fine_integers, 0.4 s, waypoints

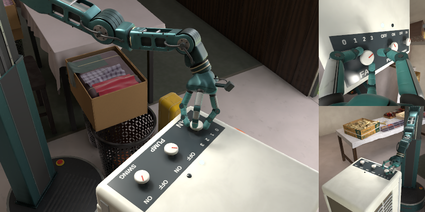R 734 -199 1163, 2 -67 -74, -85 -40 33, 40, tips 0 -33 153, 21 12 152, -24 14 153. Camera 817 -961 1896, -19 73 -66, 96 26 2
73351,-19933,116337,21576,-11996,4897,4007,0,-3287,15273,2082,1202,15190,-2433,1405,15275

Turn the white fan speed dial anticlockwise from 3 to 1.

73452,-19931,116338,21706,-11805,4957,876,0,-718,14385,187,85,14165,3,-16,14058
